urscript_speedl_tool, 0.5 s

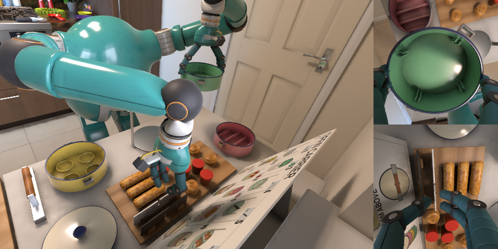R -2 389 299, -5 100 5, -68 -7 73, 13, tips 0 -16 146, 12 14 147, -12 14 147. L 83 237 683, 0 100 -1, -90 0 -43, 126, tips 0 81 142, 12 -81 142, -12 -81 142. Camera 1283, 7 57 82, 99 -12 0

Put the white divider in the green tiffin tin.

speedl(in_tool([0.000, 0.000, 0.000, 0.00, 0.00, 0.00]), a=5) # right
rq_move(228) # right
set_thumb([0.000, 0.000, 0.000]) # right
set_index([0.000, 0.000, 0.000]) # right
set_middle([0.000, 0.000, 0.000]) # right
speedl(in_tool([0.051, 0.154, -0.065, 0.00, 0.00, 0.68]), a=5) # left
rq_move(0) # left
set_thumb([0.000, 0.000, 0.000]) # left
set_index([0.000, 0.000, 0.000]) # left
set_middle([0.000, 0.000, 0.000]) # left
